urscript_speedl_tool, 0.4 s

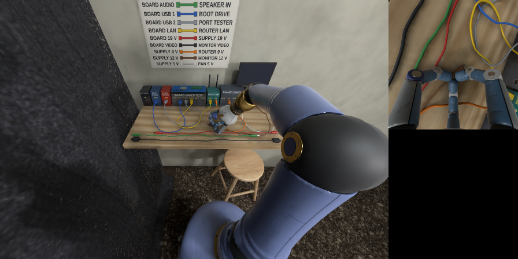R 96 434 477, -47 84 26, 6 -26 96, 7, tips 0 -11 132, 11 6 131, -9 5 132. Base. Head 0 44. Camera 440, 0 69 72, 100 0 0

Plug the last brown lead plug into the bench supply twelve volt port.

speedl(in_tool([0.005, 0.002, 0.003, 0.00, 0.00, 0.00]), a=5)
rq_move(255)
set_thumb([0.000, 0.006, -0.006])
set_index([-0.013, -0.006, -0.008])
set_middle([0.011, -0.005, -0.008])
set_base([0.000, 0.000, 0.000])
set_head([0.00, 0.00])
